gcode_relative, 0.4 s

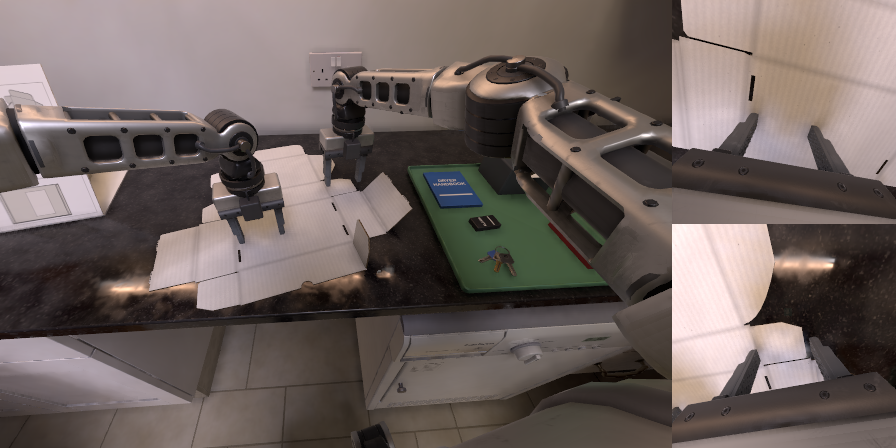R 608 -174 28, 0 6 -100, 5 -100 -6, 70. L 490 35 15, 1 0 -100, 5 -100 0, 70. Base. Head -15 46. Camera 116 -21 394, 67 -18 -72, -26 -96 0

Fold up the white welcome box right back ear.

T1 G91 G1 X-0.2 Y8.9 Z-11.7
T2 G91 G1 X0.0 Y0.0 Z0.0 A0.0 B0.0 C0.0 S70.0
